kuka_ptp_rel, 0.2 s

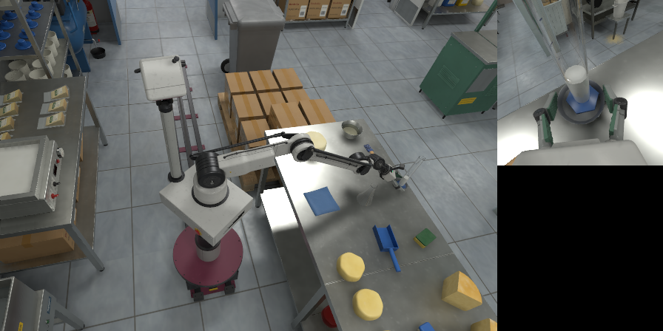R joints 39 78 116 -28 40 -145, 836 -746 894, 40 -72 -57, -87 -49 0, 86. Torso joints 348. Base. Camera -623 -642 2308, 53 35 -78, 63 -77 8

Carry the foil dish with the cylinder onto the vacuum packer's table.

PTP_REL {A1 -0.02, A2 -0.44, A3 -0.25, A4 -0.03, A5 -0.01, A6 0.04}
GRIP(73.6)
